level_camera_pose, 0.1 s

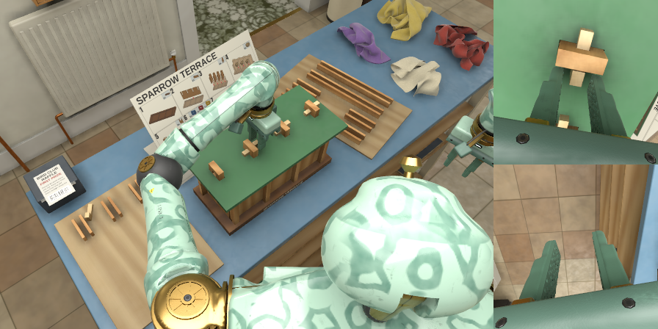R 489 741 487, -1 100 1, -75 -1 66, 34. L 27 791 599, -1 100 0, -62 -1 78, 26. Base. Camera 1005, 0 83 55, 100 0 0
R622685372499600501425499566034 L507698400499600500438499578026 B500500500

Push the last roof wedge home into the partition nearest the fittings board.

L504690400499600500436499577029
